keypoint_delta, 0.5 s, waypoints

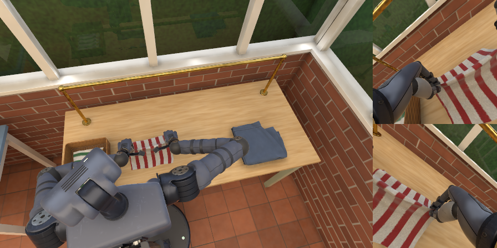R -81 1165 542, -10 99 11, -26 -13 96, 0, tips 14 36 125, 19 49 125, 5 49 126, -13 47 122, -27 49 110. L -287 1165 490, 4 99 15, 19 14 -97, 0, tips 15 -36 125, 20 -49 125, 4 -49 125, -13 -47 122, -28 -49 110. Base. Camera 1273, 3 87 50, 100 -3 0

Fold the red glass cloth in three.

R497449503489498516489495515t503527489i500486494m499493497r500500500l500501500 L494450495499497520498494519t503475489i499514494m501506497r500500500l500500500 B500500500
